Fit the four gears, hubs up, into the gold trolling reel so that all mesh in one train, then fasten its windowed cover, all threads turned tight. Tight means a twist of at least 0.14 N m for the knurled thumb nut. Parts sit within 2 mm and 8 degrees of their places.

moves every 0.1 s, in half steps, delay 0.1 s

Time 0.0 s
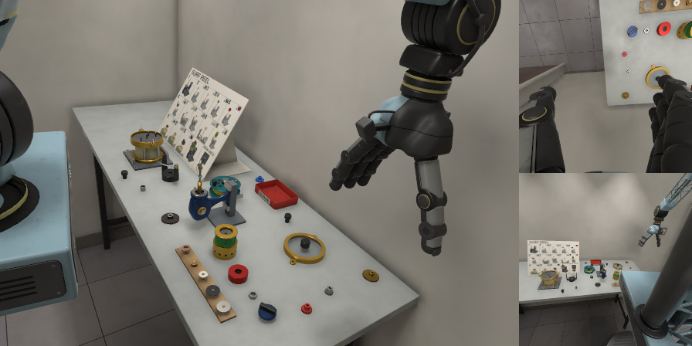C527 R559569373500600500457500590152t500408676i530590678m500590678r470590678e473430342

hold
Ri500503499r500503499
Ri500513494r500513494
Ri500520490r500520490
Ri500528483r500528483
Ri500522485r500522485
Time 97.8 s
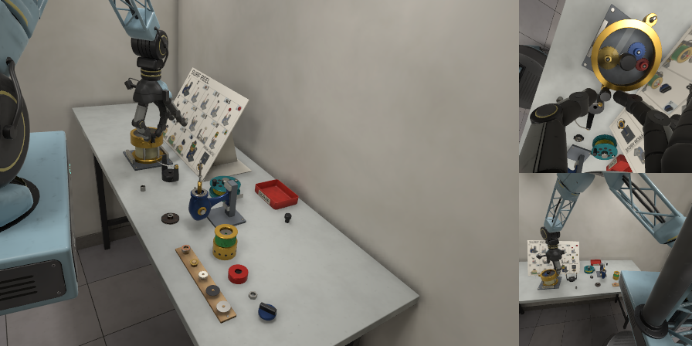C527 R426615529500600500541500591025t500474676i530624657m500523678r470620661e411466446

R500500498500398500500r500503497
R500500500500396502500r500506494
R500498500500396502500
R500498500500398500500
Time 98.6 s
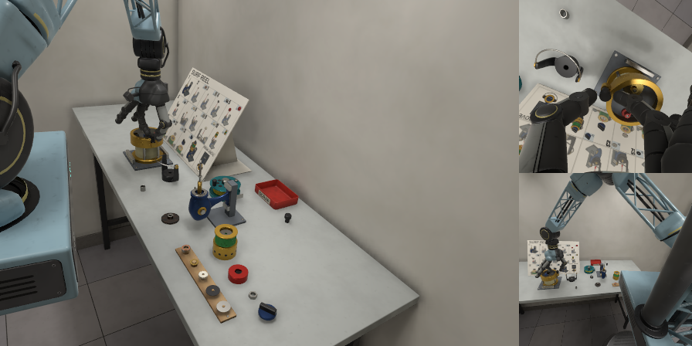C527 R426615529500600500411500546025t500474676i530625657m500523678r470619662e431466445

R500500500500398502500
R502500500500398502500
R500500500500398500500
R498500498500400500500
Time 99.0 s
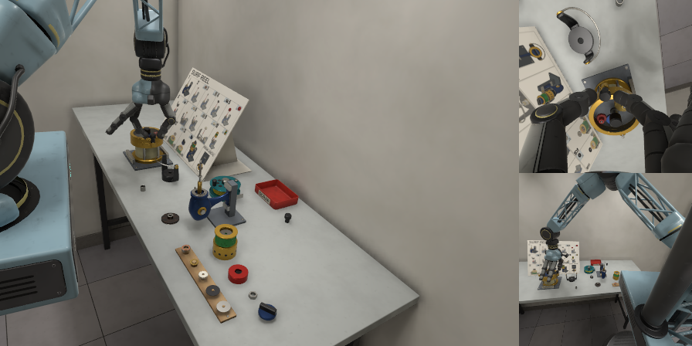C527 R426615529500600500404500472025t500474676i530625657m500523678r470619662e442468445

R500500498500402500500e541516498
R502500498500402500500
R498500498500408500500
R500500500500442502500
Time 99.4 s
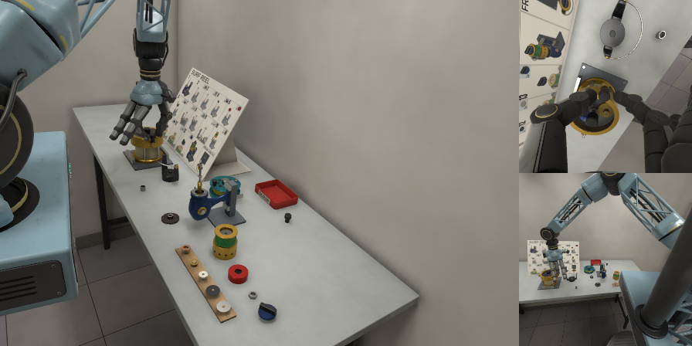C527 R426615528501600500446500416025t500474676i530625657m500523678r470619662e452471444

R502498500500478502500
hold
hold
R500500500500506500500t500501500m500498500
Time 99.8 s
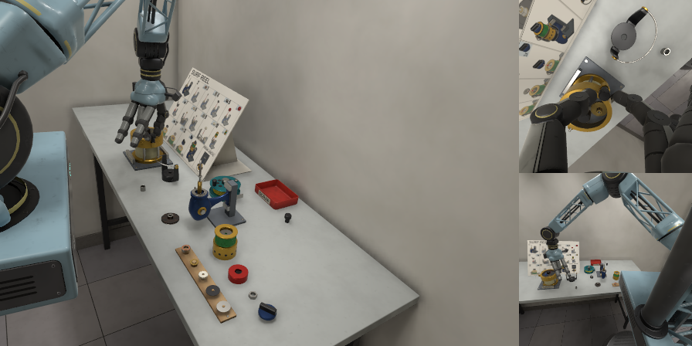C527 R426615529500600500462500407025t500474676i530625657m500523678r470619662e456473444

R500500500500510500500t500504500m500494500
R500500500500514500500
R500500498500518500500t500504500m500494499
R500500498500532500500t500504500m500494499
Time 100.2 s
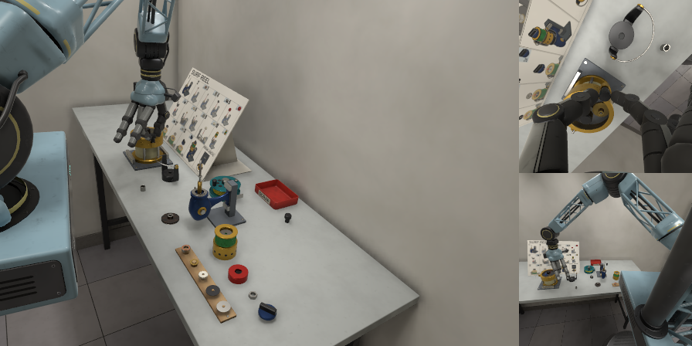C527 R426615529500600500455500411018t500477676i530625657m500518678r470619662e455473444

R498498500500550498500t500500501m500498499
R498498500500572498500t500503499i500498502m500494498r500505496
R500500500500588500500t500507497i500493506m500489495r500501499
R500500500500598500500t500510496i500493506m500486494r500496503
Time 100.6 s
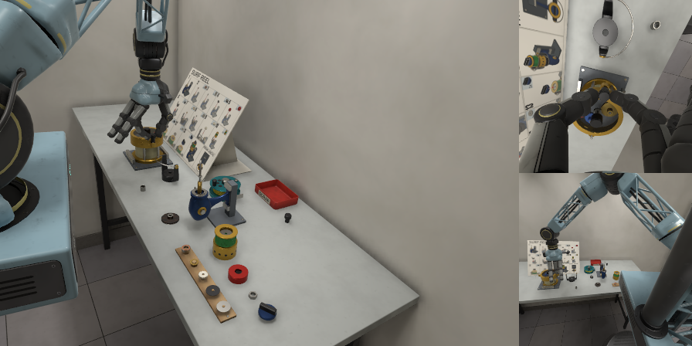C527 R426615529500600500423500437016t500477676i530624657m500516678r470620661e450471444

R500498500500602500500i500492506r500492506
R500498500500602500500i500492506m500486495r500493505e444484503
R500498498500602500500t500509497i500492506r500497502
R500498498500602498500i500492505r500499500
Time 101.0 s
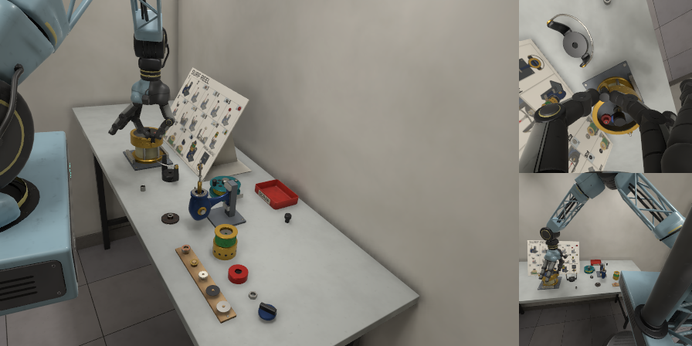C527 R426615529500600500400500506014t500479676i530614665m500516677r470608670e440468445

R500498498500602500500i500492505
R502498498500602500500i500492505
R500498498498602500500i500492505r500504497
R500498498498604500500i500492505
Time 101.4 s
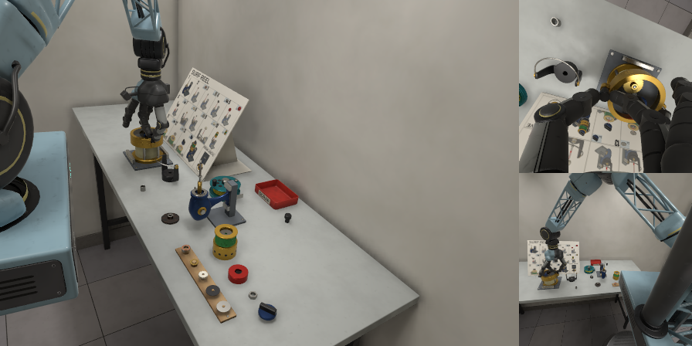C527 R426615529500600500431500572014t500479676i530605671m500516678r470603674e430466445

R500498498500606500500
R501498496500606498500
R501498496500604498500
R501500496500602500500e442504503
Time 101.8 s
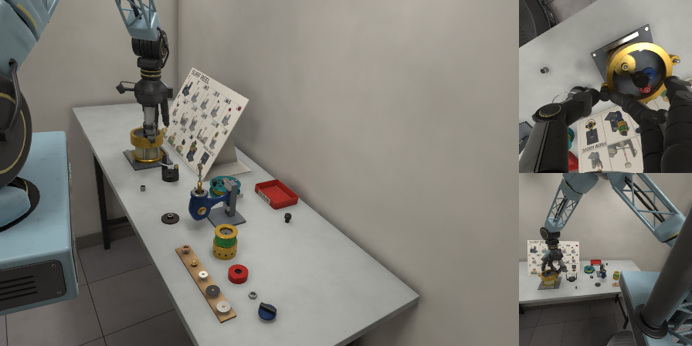C527 R426615529500600500501500600014t500479676i530598675m500516678r470602674e419465446

R501498496500602500500
R500498498498602500500
R501500496498602500500
R499500496500602500500
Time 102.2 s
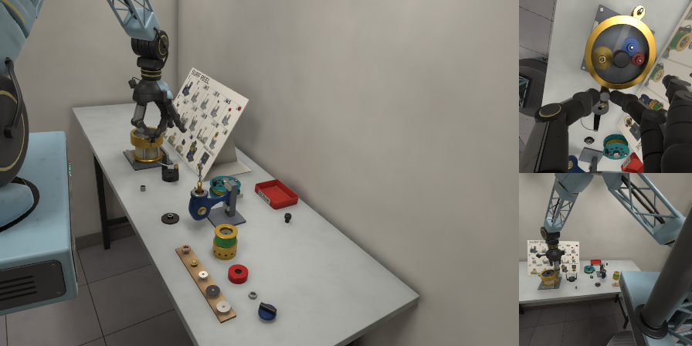C527 R427615529500600500569500572014t500479675i530598676m500516678r470602674e408467446

R499498496500604500500
R498498498500604500500
R498500498500602500500
R499498496500602498500e443518501
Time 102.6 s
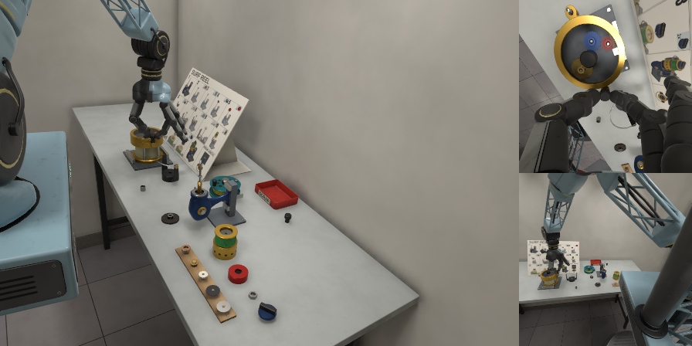C527 R427615529500600500600500505014t500480675i530598676m500516678r470602674e398469447

R498498498500600498500
R498498498500598500500
R500498498500598500500
R498498498500598500500
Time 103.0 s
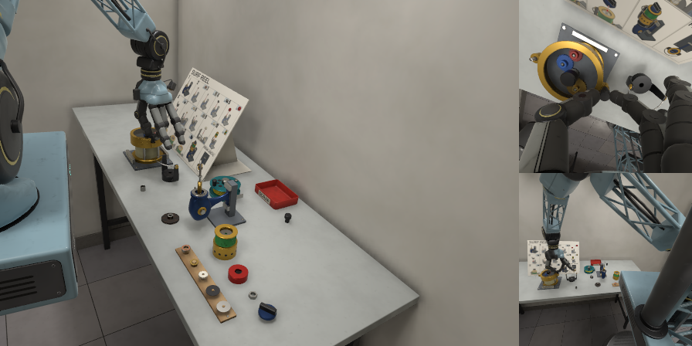C527 R426615528500600500578500437013t500479676i530598676m500516678r470602674e388472447

R498498498500596500500e451526502
R500498498500596500500
R498498500500582500500
R498498500500548500500
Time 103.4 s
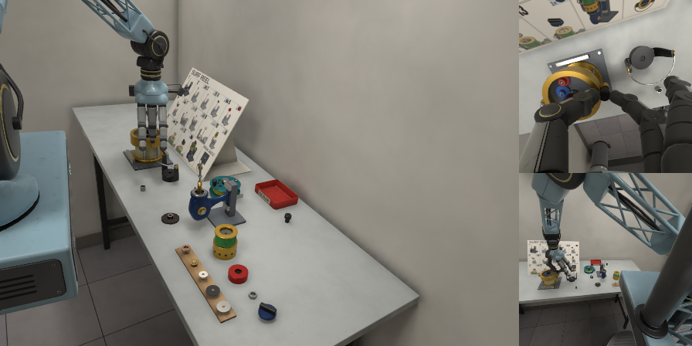C527 R426615528500600500519500402013t500479676i530598676m500516678r470602674e378478447

hold
hold
R500498498500490500500t500508497m500487495r500506497
R500498498500482500500t500504499m500494498r500503499
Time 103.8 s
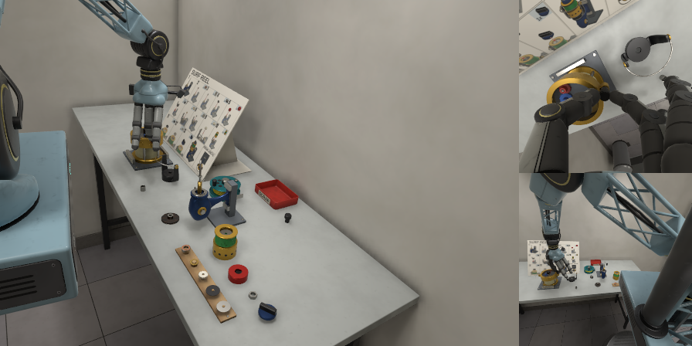C527 R426615528500600500506500400013t500479676i530598676m500516678r470602674e376479447

R500498498500466500500t500499500m500501500r500499500
R500498498500450500500
R500498498500430500500t500499500m500501500
R502500500500414500500t500499500m500501500e533482499
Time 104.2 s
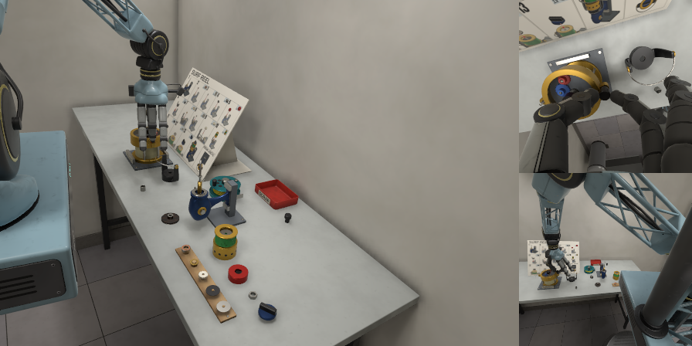C527 R426615528500600500534500406017t500478676i530598676m500517679r470598676e379477447

R502500500500406500500t500498500i500505497m500503500r500509495
R500500500500404500500t500496499m500505499
R502498500500402500500m500505499
R500498500500402500500t500498500i500509495r500510493
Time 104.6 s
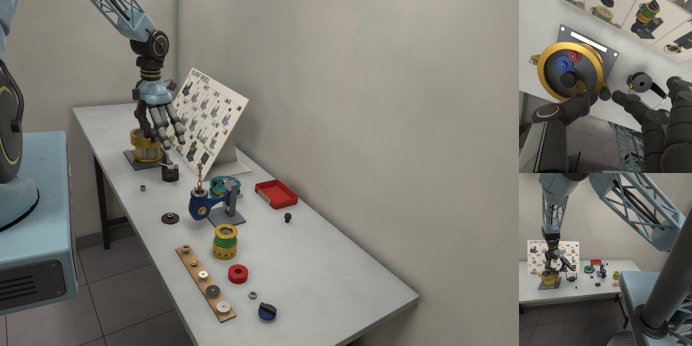C527 R426615528500600500586500449023t500475676i530602673m500521678r470603673e387473447

R500498500500402500500t500501500i500515490r500512491
R500500498500400500500i500515490r500509494
R502500500500398500500t500501500i500512491r500515488e547486499
R500500500500396502500i500509493m500499500r500512490
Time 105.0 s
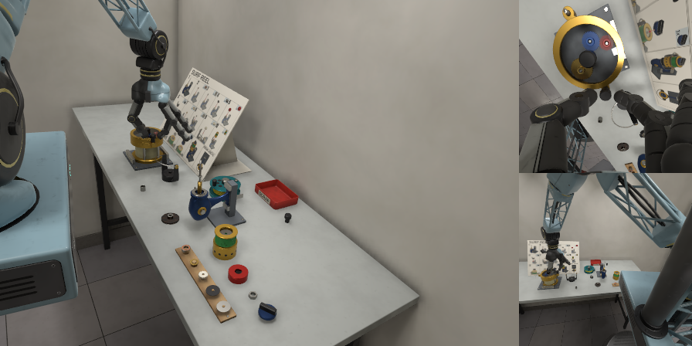C527 R426615529501600500598499520026t500475675i530617664m500524678r470611668e397469447

R500500500498396502500i500505495r500507494
R500498500500398500500i500504496r500506495
R500498500500398500500
R498500500500398500500e546494497
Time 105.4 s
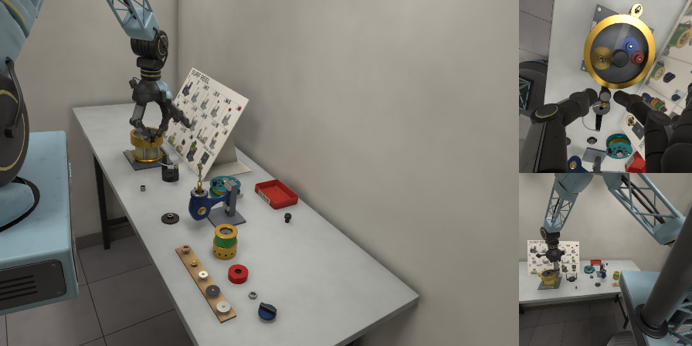C527 R426615529500600500557500582025t500475675i530623658m500523678r470623659e408466446

R500500500500398502500r500501499
R500500498500398502500
R500498498500396500500
R500500498500396500500
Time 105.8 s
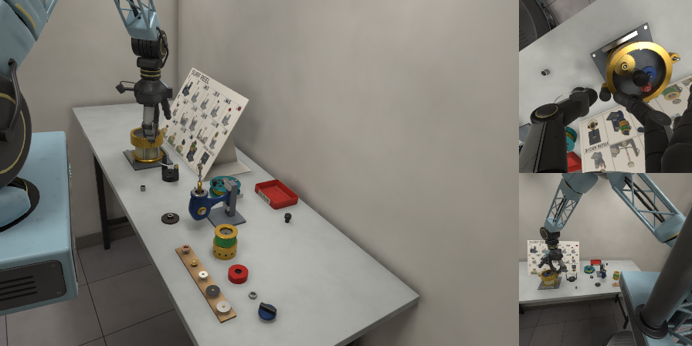C527 R426615529500600500485500599025t500475675i530624657m500523678r470624657e418465446

R498500500500398500500e545502499
R500500500500398502500
R498500500500398502500
R502500498500398500500
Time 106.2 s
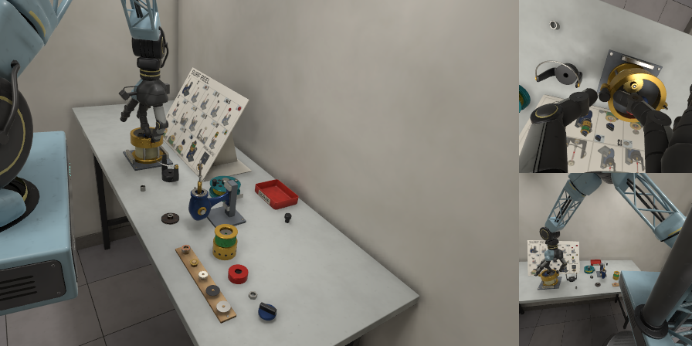C527 R426615529500600500421500562025t500475675i530624657m500523678r470624657e428466445

R500500498500398500500
R500500498500398500500
R500500500500398500500e545512499
R500500500500398500500
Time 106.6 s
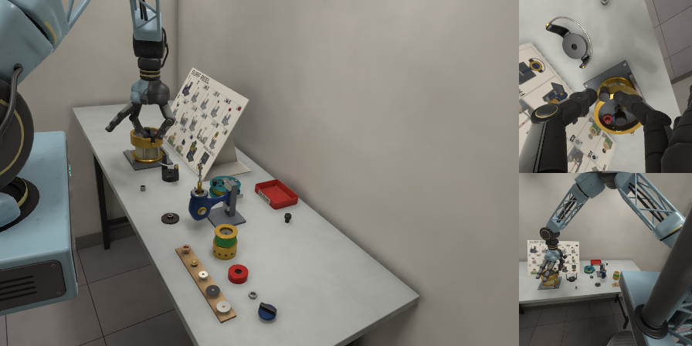C527 R426615529500600500400500491025t500475675i530624657m500523678r470624657e440467445

R500500498500400502500
R500500498500402502500
R502500500500402500500
R498498500500408500500
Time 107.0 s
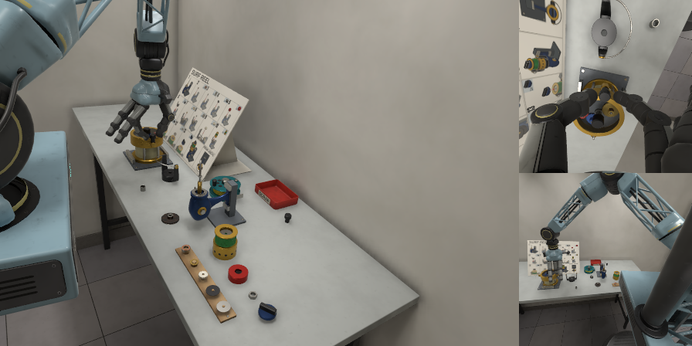C527 R426615529500600500432500426025t500475675i530624657m500523678r470624657e450471444

R500500500500442500500
R502500498
R498500498500498500500
hold
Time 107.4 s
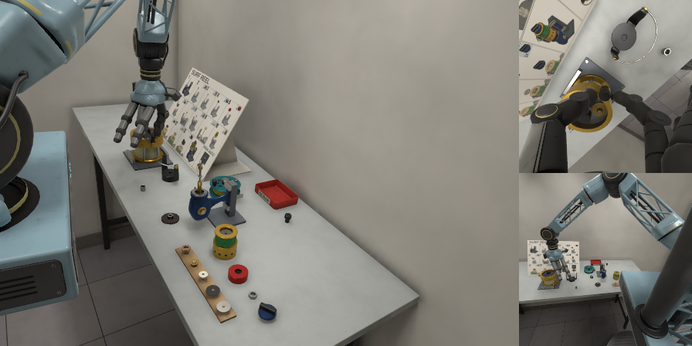C527 R426615529500600500462500408025t500475675i530624657m500523678r470624657e456473444

Rt500501500m500499500
R502500500500506500500t500504500m500496500
R500500500500510500500
R500498500500512500500t500504500m500496500
